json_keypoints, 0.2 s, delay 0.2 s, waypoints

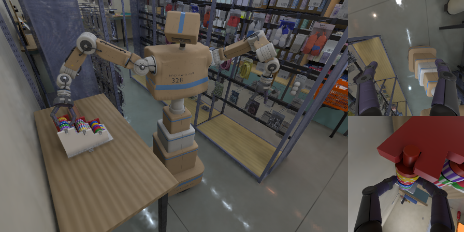R 144 -739 164, 72 -18 -67, -22 86 -47, 38, tips 0 -27 146, 0 28 147. L 453 280 235, 0 0 -100, 0 -100 0, 126, tips 0 75 146, 0 -74 147. Base. Camera 1016 -545 772, -71 37 -60, 42 90 5
{"right": {"points": [57.7, -717.2, 244.3, 150.4, -763.7, 177.4, 137.7, -714.0, 150.3], "thumb": [0.0, -26.8, 145.9], "index": [0.0, 27.8, 146.5]}, "left": {"points": [453.4, 279.6, 354.6, 453.1, 206.8, 234.5, 453.2, 352.9, 234.8], "thumb": [0.0, 74.5, 146.0], "index": [0.0, -74.0, 146.6]}, "base": [0.0, 0.0, 0.000]}

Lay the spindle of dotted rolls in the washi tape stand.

{"right": {"points": [57.9, -716.5, 245.4, 153.5, -774.8, 184.6, 134.6, -701.5, 144.8], "thumb": [0.0, -41.3, 145.9], "index": [0.0, 41.4, 146.6]}, "left": {"points": [453.2, 280.3, 354.5, 453.1, 207.3, 234.4, 453.1, 353.4, 234.5]}, "base": [-0.9, -0.2, 0.000]}
